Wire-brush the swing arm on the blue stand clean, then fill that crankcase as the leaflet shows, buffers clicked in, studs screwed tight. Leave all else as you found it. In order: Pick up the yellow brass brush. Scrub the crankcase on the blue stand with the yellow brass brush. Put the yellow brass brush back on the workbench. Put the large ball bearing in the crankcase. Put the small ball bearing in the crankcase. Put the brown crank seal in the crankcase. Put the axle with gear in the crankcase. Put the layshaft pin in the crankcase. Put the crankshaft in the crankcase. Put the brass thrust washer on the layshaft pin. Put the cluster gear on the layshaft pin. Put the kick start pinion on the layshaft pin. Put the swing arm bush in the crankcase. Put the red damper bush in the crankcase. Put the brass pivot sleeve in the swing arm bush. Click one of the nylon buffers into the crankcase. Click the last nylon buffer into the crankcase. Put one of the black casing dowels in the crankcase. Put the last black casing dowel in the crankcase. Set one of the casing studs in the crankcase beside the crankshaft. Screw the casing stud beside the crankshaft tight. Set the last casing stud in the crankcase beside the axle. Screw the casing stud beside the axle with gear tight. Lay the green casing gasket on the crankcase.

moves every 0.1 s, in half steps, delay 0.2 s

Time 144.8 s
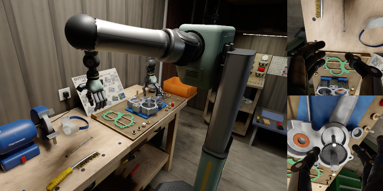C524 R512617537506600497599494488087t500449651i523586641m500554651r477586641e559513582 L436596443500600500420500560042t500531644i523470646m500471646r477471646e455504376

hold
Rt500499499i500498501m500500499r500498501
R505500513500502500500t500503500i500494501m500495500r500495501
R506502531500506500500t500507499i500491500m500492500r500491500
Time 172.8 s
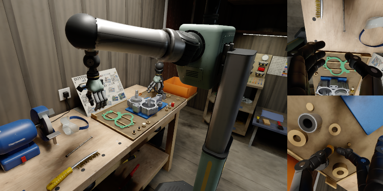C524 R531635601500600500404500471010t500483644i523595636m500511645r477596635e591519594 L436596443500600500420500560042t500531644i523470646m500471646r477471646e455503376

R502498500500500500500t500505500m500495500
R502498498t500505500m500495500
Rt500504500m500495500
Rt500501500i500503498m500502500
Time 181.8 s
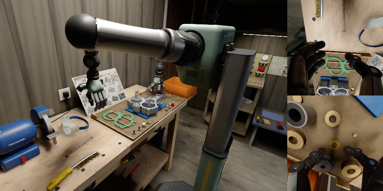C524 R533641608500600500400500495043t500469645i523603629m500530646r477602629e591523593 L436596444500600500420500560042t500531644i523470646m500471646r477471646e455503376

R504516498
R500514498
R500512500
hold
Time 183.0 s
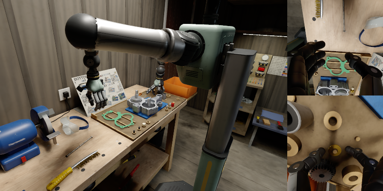C524 R533646608496600500400496495043t500469645i523603629m500530646r477602629e593526593 L436596444500600500420500560042t500531644i523470646m500471646r477471646e455503376

hold
Rt500504500m500495500
Rt500504500m500495500
Rt500504500m500495500
Rt500504500m500495500
Rt500504500m500495500
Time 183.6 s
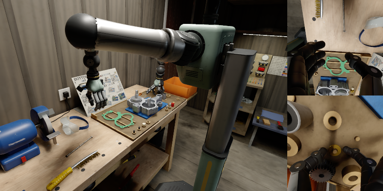C524 R533646608496600500400496495032t500474645i523603629m500523646r477602629e593526593 L436596444500600500420500560042t500531644i523470646m500471646r477471646e455503376

Rt500504500m500495500
Rt500500501m500499500
Rt500503499i500498502m500495498r500499501
Rt500505498i500494505m500492497r500495504
Rr500493506
Rt500506499i500494505m500492498r500493505
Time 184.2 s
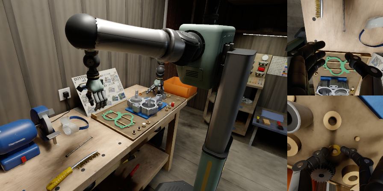C524 R533646608496600500400496495025t500477645i523602630m500519646r477602630e593526593 L436596444500600500420500560042t500531644i523470646m500471646r477471646e455503376

Ri500494505r500494505
Rt500505499i500493505r500494504
R502500498i500493505r500493504
Ri500494504r500496503
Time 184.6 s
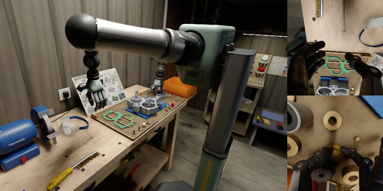C524 R533646608496600500400496495023t500477645i523594637m500518647r477593637e593526593 L436596444500600500420500560042t500531644i523470646m500471646r477471646e455503376

Ri500495503r500495503
R502498498
R502496498i500497502r500499501
R502494500i500497502r500499501
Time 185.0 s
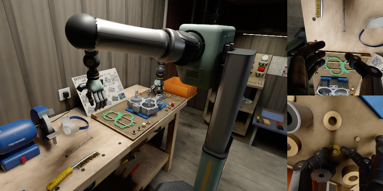C524 R533646608496600500400496495023t500477645i523587641m500518647r477588640e593526593 L436596444500600500420500560042t500531644i523470646m500471646r477471646e455503376

R502494500
R502494498t500506498i500499500m500492497r500502499
hold
Rm500494498
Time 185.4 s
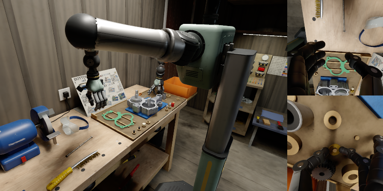C524 R533645608496600500400496495018t500479645i523584642m500515646r477587642e593526593 L436596444500600500420500560042t500531644i523470646m500471646r477471646e455503376

Rt500504499i500498501m500493498r500503498
hold
Rt500502500i500499501m500496499r500501500
Rt500499500i500501499m500500499r500499501
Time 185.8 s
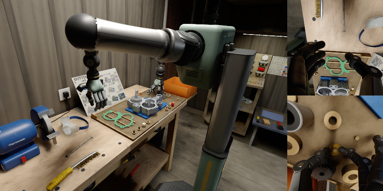C524 R533645608496600500400496495018t500480644i523583643m500515646r477591639e593526593 L436596444500600500420500560042t500531644i523470646m500471646r477471646e455503376

Rm500501500
Rt500499500i500501499m500501500
Rt500499500m500502500
Rt500498500
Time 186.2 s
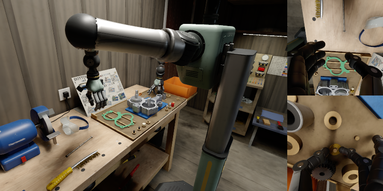C524 R533645608496600500400496495020t500479644i523584642m500516646r477590640e593526593 L436596444500600500420500560042t500531644i523470646m500471646r477471646e455503376

Rt500495500i500502499m500507500
Rt500493500i500509495m500510500r500507495
Ri500512493m500509501r500510493
Ri500512491r500510492
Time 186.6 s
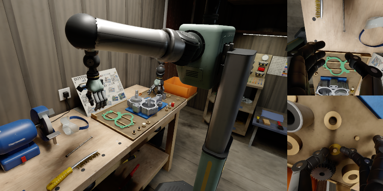C524 R533645608496600500400496495026t500476644i523585642m500519646r477590640e593526593 L436596444500600500420500560042t500531644i523470646m500471646r477471646e455503376

Ri500510492r500507494
Ri500507494r500504497
Rr500504496
R502502500i500503498r500504496
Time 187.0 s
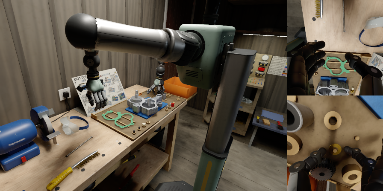C524 R533645608496600500400496495038t500471644i523598632m500526647r477598633e593526593 L436596444500600500420500560042t500531644i523470646m500471646r477471646e455503376

R502506500
R500506498500500498500
R500502498
R502500500
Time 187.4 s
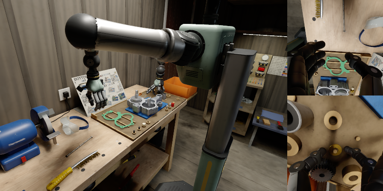C524 R533647608496600500400496495038t500471644i523603629m500527647r477602629e592527593 L436596444500600500420500560042t500531644i523470646m500471646r477471646e455503376

hold
Rt500500501
hold
Rt500502501m500496500
Rt500505500m500495500
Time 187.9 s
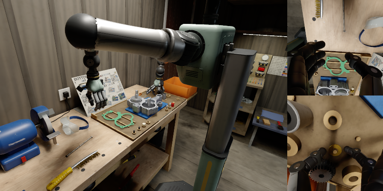C524 R533647608497600500400497495038t500471645i523603629m500527647r477602629e592527593 L436596444500600500420500560042t500531644i523470646m500471646r477471646e455503376

Rt500505500m500495500
R500500498t500506500m500495500
Rt500506500m500495500
Rt500506500m500495500
Rt500506500m500495500
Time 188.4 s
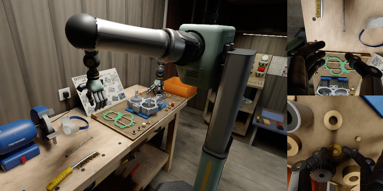C524 R533647608497600500400497495028t500475645i523603629m500521647r477602629e592527593 L436596444500600500420500560042t500531644i523470646m500471646r477471646e455503376

Rt500503499m500496499r500500501
Rt500506498i500497503m500491497r500496503
Ri500494505r500494505
Rt500508498i500493506m500491497r500494505
Ri500494505r500494505
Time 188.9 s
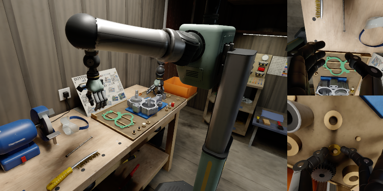C524 R533647608497600500400497495024t500477645i523601630m500518647r477600631e592527593 L436596444500600500420500560042t500531644i523470646m500471646r477471646e455503376

Rt500508498i500494505r500494505
R500498498r500493505
R500494498r500493504
Ri500498501m500491497r500494504
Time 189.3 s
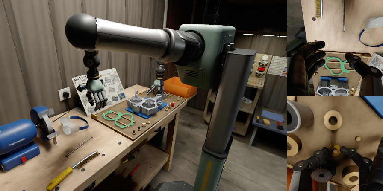C524 R533647608497600500400497495023t500477645i523594636m500518647r477594636e592527593 L436596444500600500420500560042t500531644i523470646m500471646r477471646e455503376

R502494500r500494503
Rr500494503
R502496498i500496502r500496502
hold
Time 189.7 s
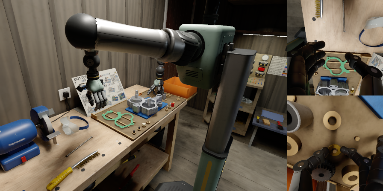C524 R533646608497600500400497495023t500478645i523591639m500518647r477587641e592526593 L436596444500600500420500560042t500531644i523470646m500471646r477471646e455503376

Ri500495503r500499501
Ri500495503
hold
R502492498
R502478498e496482502
R501462492e504474502
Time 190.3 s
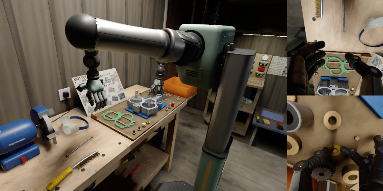C524 R533646608497600500400497495023t500478645i523585642m500518647r477583643e592526593 L436596444500600500420500560042t500531644i523470646m500471646r477471646e455503376

R496446481
R493448471500490500500
R492460465500474500500
R491474459500454500500
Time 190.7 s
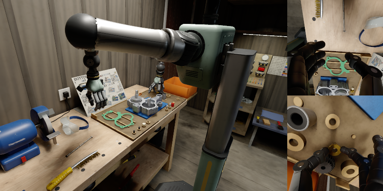C524 R532638606496600500400496495023t500478645i523584643m500518647r477582643e594521594 L436596444500600500420500560042t500531644i523470646m500471646r477471646e455503376

R489482458500438500500
R488484452498428500500
R485480442498426500500
R484478432500424500500e478492499
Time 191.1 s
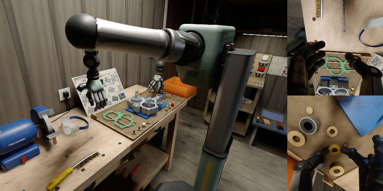C524 R530632598496600499407496464023t500478645i523584643m500518647r477582643e594517594 L436596444500600500420500560042t500531644i523470646m500471646r477471646e455503376

R483476427500424500500e472490497
R482478429500426500500e463484493
R482478431500426500500e457482491
R482478431498426500500e453480488
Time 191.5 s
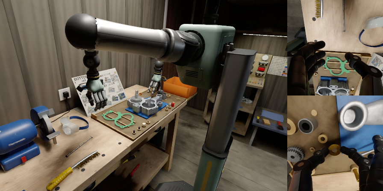C524 R526628584498600497441496419023t500478645i523584643m500518647r477582643e590515593 L436596444500600500420500560042t500531644i523470646m500471646r477471646e455504376

R482478431498426500500
R482476429500426500500
R482476429500424500500
R482478431498426500500
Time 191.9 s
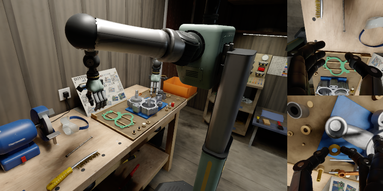C524 R522623570500600496494496400023t500478645i523584643m500518647r477582643e582510591 L436596444500600500420500560042t500531644i523470646m500471646r477471646e455503376

R482478431498426500500e443474475
R482478431500424500500
R484478434500426500500
R485480440498430500500
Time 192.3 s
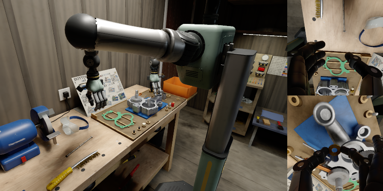C524 R517618554502600497549496413023t500478645i523584643m500518647r477582643e570505587 L436596443500600500420500560042t500531644i523470646m500471646r477471646e455504376

R491484457498440500500
R494492467500454502500
R496504469500470502500
R497516475500484500500e470506482
